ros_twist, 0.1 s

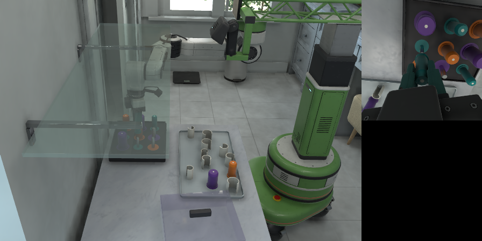R 821 382 164, 0 0 -100, 31 -95 -1, 23. Base. Camera 678 1599 929, -2 -85 -53, -100 1 3

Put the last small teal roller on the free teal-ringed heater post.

twist: {linear: {x: 0.005, y: 0.001, z: -0.010}, angular: {x: 0.00, y: 0.00, z: 0.00}}
gripper: {position: 0.000}
cmd_vel: {linear: {x: 0.000, y: 0.000}, angular: {z: 0.00}}
